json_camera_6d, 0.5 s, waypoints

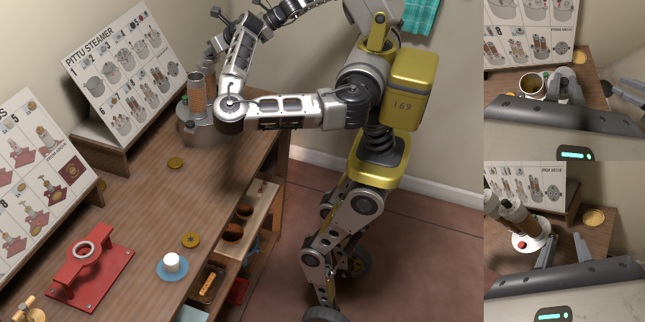R -9 -401 1624, -80 50 33, -12 -67 73, 36. L -95 -340 1461, -56 14 82, 68 -50 54, 16. Base. Camera 1051, 1 -74 -68
{"right": {"position": [-0.009, -0.401, 1.624], "rotation": [-0.585, -0.550, -0.597, -0.117, -0.671, 0.733], "gripper": 0.036}, "left": {"position": [-0.095, -0.340, 1.461], "rotation": [-0.482, -0.857, -0.185, 0.677, -0.498, 0.542], "gripper": 0.016}, "base": [0.000, 0.000, 0.000]}

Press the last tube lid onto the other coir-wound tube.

{"right": {"position": [-0.008, -0.400, 1.624], "rotation": [-0.585, -0.544, -0.602, -0.126, -0.672, 0.730], "gripper": 0.036}, "left": {"position": [-0.130, -0.306, 1.438], "rotation": [-0.479, -0.858, -0.183, 0.681, -0.496, 0.539], "gripper": 0.000}, "base": [0.000, 0.000, 0.000]}
